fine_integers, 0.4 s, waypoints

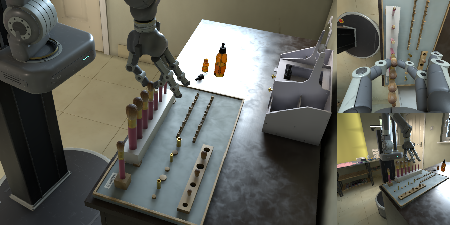R 401 102 201, 8 3 -100, 98 17 8, 12, tips 0 -18 174, 30 103 173, 0 18 177, -30 97 176. Base. Camera 893 -697 865, -36 68 -64, 87 49 3
40078,10244,20089,19907,23730,1083,1242,0,-1762,17372,3034,10282,17350,0,1809,17716,-3034,9693,17586,0,0,0

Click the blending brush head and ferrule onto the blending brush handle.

40006,10199,18965,19919,23740,1060,0,0,1920,15133,3034,10771,17017,0,-3973,13434,-3034,9660,17602,0,2,0
